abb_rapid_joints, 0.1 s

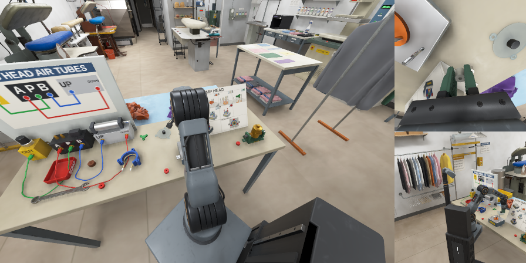R joints 34 29 95 0 55 35, 460 -271 104, 1 0 -100, 93 36 0, 18. Torso joints 495. Base. Head -48 45. Camera -6 106 665, 47 -52 -71, -74 -67 0
MoveAbsJ [34.1,29.4,95.3,0.0,55.0,34.7], vmax, fine, tool0;
g_MoveTo 18.2;
Set_torso [495.1];
Set_base [0.0,0.0,0.0];
Set_head [-48.1,45.2];

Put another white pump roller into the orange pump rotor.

MoveAbsJ [35.1,20.5,101.2,-0.1,58.2,22.1], vmax, fine, tool0;
g_MoveTo 8.7;
Set_head [-47.9,45.2];
